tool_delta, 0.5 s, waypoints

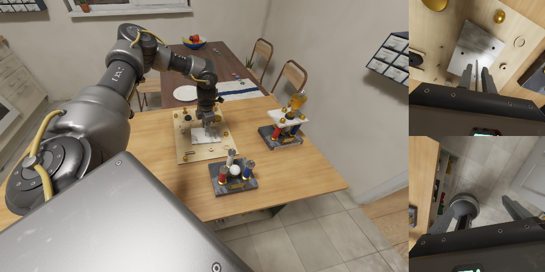R 578 370 53, 0 100 0, 76 0 -65, 110. L 6 553 556, 0 100 0, 37 0 -93, 22. Base. Head 41 48. Camera 635, 0 74 67, 100 0 0

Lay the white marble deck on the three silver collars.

R500500500 L500500500500500500478 B500500500
